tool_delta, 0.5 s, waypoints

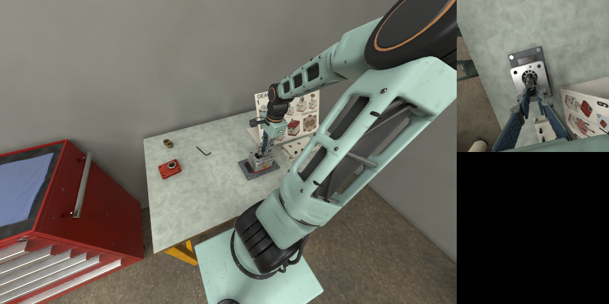R 174 536 470, 0 100 1, -40 -1 92, 17. Base. Camera 662, 0 76 65, 100 0 0

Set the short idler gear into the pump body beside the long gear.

R500500507500500500483 B500500500
